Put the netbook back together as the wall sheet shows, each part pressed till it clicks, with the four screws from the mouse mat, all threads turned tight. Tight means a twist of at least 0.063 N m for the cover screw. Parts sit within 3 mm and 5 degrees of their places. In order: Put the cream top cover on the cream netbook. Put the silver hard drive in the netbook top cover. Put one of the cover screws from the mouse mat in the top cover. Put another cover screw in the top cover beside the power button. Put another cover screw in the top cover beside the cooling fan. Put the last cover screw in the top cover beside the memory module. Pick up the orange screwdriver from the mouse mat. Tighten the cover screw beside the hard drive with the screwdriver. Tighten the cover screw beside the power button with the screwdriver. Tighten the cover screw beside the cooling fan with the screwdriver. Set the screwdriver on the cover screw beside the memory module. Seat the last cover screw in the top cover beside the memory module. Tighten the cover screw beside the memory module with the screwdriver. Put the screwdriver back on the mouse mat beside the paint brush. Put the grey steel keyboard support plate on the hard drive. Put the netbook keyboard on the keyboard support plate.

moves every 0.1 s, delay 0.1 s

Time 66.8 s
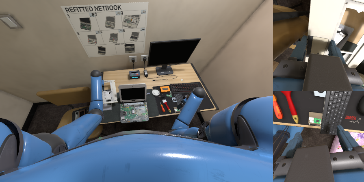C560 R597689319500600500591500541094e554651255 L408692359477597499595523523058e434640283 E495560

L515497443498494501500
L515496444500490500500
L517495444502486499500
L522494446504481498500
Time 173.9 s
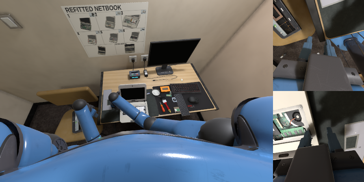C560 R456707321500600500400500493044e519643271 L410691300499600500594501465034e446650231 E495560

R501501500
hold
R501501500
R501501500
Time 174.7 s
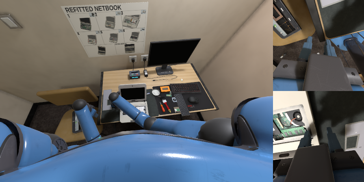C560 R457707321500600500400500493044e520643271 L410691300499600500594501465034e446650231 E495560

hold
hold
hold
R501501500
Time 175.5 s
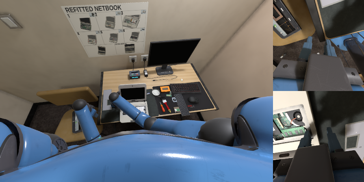C560 R457707321500600500400500493044e520643271 L410691300499600500594501465034e446650231 E495560

hold
hold
hold
hold
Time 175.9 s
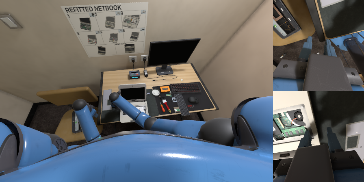C560 R457707321500600500400500493044e520643271 L410691300499600500594501465034e446650231 E495560

hold
hold
hold
R501500500
hold
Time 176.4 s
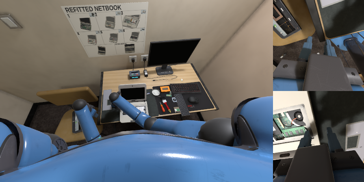C560 R457707321500600500400500493044e520643271 L410691300499600500594501465034e446650231 E495560

L500500500
hold
R501501500
hold
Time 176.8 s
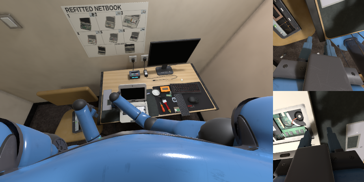C560 R458707321500600500400500493044e520643271 L410691300499600500594501465034e446650231 E495560

hold
hold
R500500500
hold
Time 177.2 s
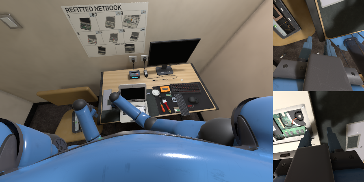C560 R458707321500600500400500493044e520643271 L410691300499600500594501465034e446650231 E495560

hold
R500499500
hold
R500498500
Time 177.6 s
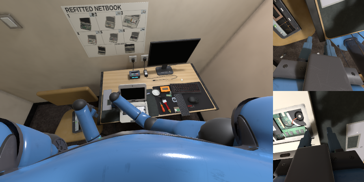C560 R458707321500600500400500493044e520643271 L410691300499600500594501465034e446650231 E495560

R500497500
R500497500
R500498500
hold
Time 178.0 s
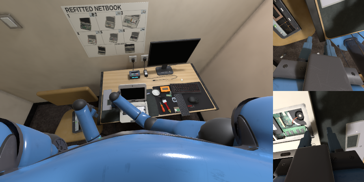C560 R458706321500600500400500493044e520643271 L410691300499600500594501465034e446650231 E495560

hold
R500497500501500500500
R499495501503500500500
R498496504510500501500
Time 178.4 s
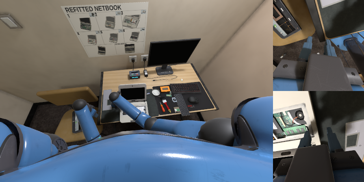C560 R458705321500600501400500493044e520643271 L410691300499600500594501465034e446650231 E495560

R498498507517499501500
R497499508520499501500
R497499509521500502500
R497499509521500502500
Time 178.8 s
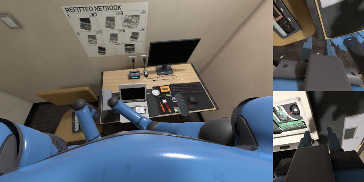C560 R456704324498596526400500492044e524646265 L410691300499600500594501465034e446650231 E495560

R497500508518500502500
R498502504511500501500
R500503501
R500502500501500500500
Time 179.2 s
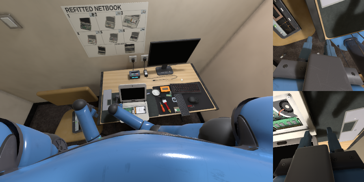C560 R455704327497588546400500492044e527647260 L410691300499600500594501465034e446650231 E495560

R500501500
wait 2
R501501500
R501502500
R501502500
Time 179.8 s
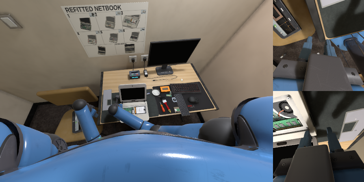C560 R456705327496588547400500493044e527647260 L410691300499600500594501465034e446650231 E495560

R501502500
hold
R500501500
hold
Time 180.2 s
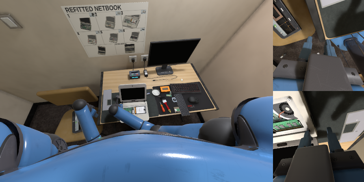C560 R456706327497588547400500493044e527647260 L410691300499600500594501465034e446650231 E495560

hold
R500500499
hold
R499500498499500500500
R500500498498500500500
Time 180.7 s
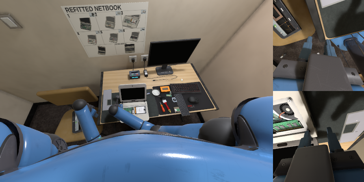C560 R456706326497588547400500493044e528647260 L410691300499600500594501465034e446650231 E495560

R500500498497500500500
R501500498497500500500
R501500498497500500500
R501500497497500500500
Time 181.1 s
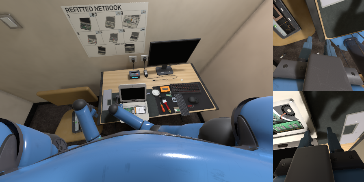C560 R456706325497590543400500493044e527647260 L410691300499600500594501465034e446650231 E495560

R500500498498500500500
hold
hold
hold
